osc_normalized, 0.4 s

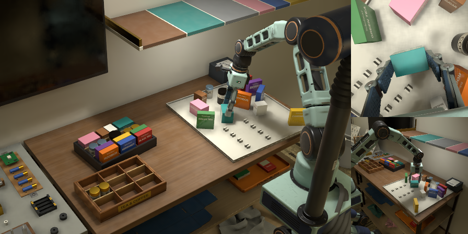R 585 -128 68, 10 14 -99, 82 -58 0, 71. Base. Camera -628 1072 1163, 66 -50 -56, -59 -81 3

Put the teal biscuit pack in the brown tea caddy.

[0.000, 0.000, 0.084, 0.000, 0.000, 0.000, 0.03, 0.000, 0.000, 0.000]
